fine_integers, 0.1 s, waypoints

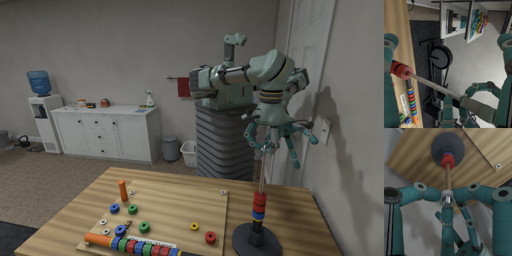R 614 -324 394, 0 0 -100, -87 48 0, 21, tips 0 -20 132, 16 8 132, -16 8 132. L 645 -245 373, 71 -50 -50, 64 16 75, 142, tips 0 82 147, 71 -41 147, -71 -41 147. Base. Camera 969 -763 671, -83 44 -35, 48 87 -4
61368,-32369,39414,-15944,27057,-53,2119,0,-1974,13193,1609,825,13212,-1588,841,13194,64473,-24513,37290,15532,14179,2604,14210,0,8200,14657,7106,-4104,14654,-7098,-4110,14656,0,0,0

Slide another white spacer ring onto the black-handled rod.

61306,-32444,38041,-15946,27090,18,2456,0,-2174,13193,1809,925,13212,-1788,941,13194,64472,-24473,37295,15525,14214,2636,14210,0,8202,14656,7110,-4107,14652,-7107,-4110,14652,51,-53,4
